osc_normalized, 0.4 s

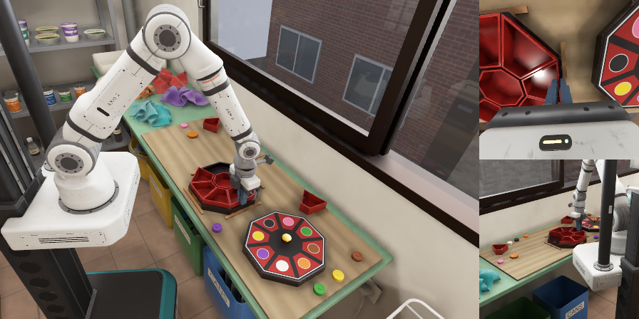R 524 29 876, 0 0 -100, 46 -89 0, 5. Base. Camera 397 -691 1601, 12 79 -61, 99 -10 6

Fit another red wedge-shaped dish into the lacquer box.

[0.001, 0.000, 0.048, 0.000, 0.000, 0.000, 0.77, 0.000, 0.000, 0.000]
